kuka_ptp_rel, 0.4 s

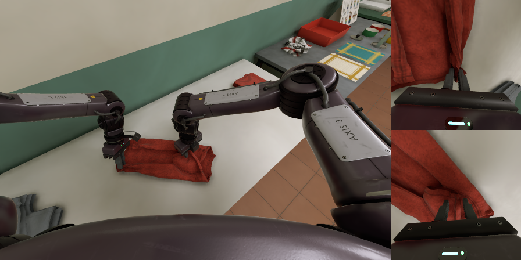R joints 90 4 -114 86 -66 2 129, 435 29 32, 0 0 -100, 69 -73 0, 34. L joints 97 44 -131 90 -76 21 34, 379 322 26, -44 5 -89, -89 10 45, 11. Torso joints 736. Base. Head 0 54. Camera 129 2 636, 58 0 -82, 0 -100 0

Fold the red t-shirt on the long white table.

R: PTP_REL {A1 -0.16, A2 -0.08, A3 -0.10, A4 -0.19, A5 0.09, A6 -0.07, A7 -0.10}
R: GRIP(36.4)
L: PTP_REL {A1 0.82, A2 1.91, A3 0.36, A4 2.49, A5 1.03, A6 -2.25, A7 1.13}
L: GRIP(22.0)
